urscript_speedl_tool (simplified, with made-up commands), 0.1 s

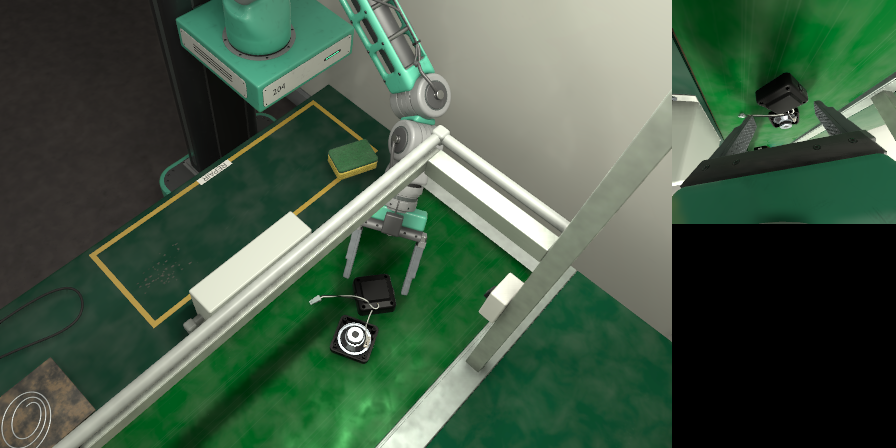R 129 955 478, -20 74 -64, 96 1 -28, 100. Camera 1767, 5 85 53, 100 -6 0

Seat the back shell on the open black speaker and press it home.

speedl(in_tool([0.005, -0.006, -0.008, -0.50, 0.71, -0.66]), a=5)
rq_move(30)
